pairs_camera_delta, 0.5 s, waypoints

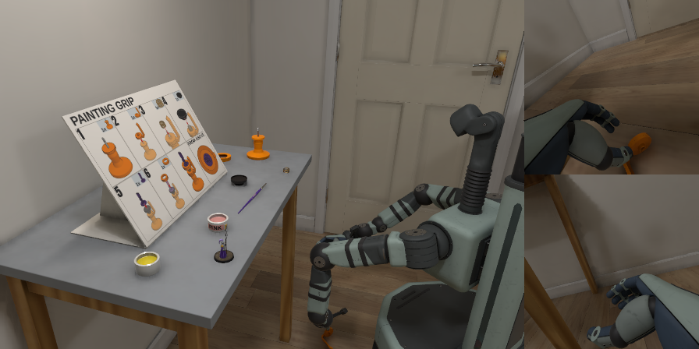R 257 327 1643, -58 67 -47, -77 -25 59, 48, tips 13 9 105, 18 70 106, 3 70 105, -10 70 102. L 251 609 1592, 37 76 54, 47 35 -81, 32, tips 13 -17 105, 20 -61 105, 5 -61 105, -9 -33 56. Base. Camera 1258, 0 -92 -40

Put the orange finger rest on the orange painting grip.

R: position x=+0 y=+0 z=+0 rotation rx=-0.1 ry=+0.0 rz=+0.1 grip=+1 thumb thumb_x=+0 thumb_y=+0 thumb_z=+0 index index_x=+0 index_y=+0 index_z=+0 middle middle_x=+0 middle_y=+0 middle_z=+0 ring ring_x=+0 ring_y=+0 ring_z=+0 | L: position x=+15 y=+25 z=+18 rotation rx=-0.1 ry=+0.5 rz=+0.2 grip=-1 thumb thumb_x=+0 thumb_y=+0 thumb_z=+0 index index_x=+0 index_y=+0 index_z=+0 middle middle_x=+0 middle_y=+0 middle_z=+0 ring ring_x=+0 ring_y=+0 ring_z=+0 | base forward=+0 left=+0 turn_left=+0.0
